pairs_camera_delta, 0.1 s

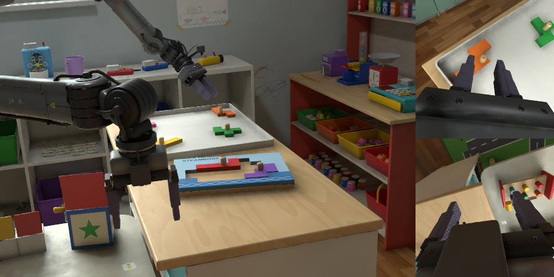R -109 136 985, 8 94 34, -99 12 -11, 94. L 9 -154 1917, 66 73 -19, -54 28 -79, 36. Base. Camera 522, -5 -95 -31

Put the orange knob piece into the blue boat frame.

R: position x=+0 y=+0 z=+0 | L: position x=+7 y=+8 z=-1 rotation rx=+0.0 ry=-0.5 rz=-0.2 grip=-12
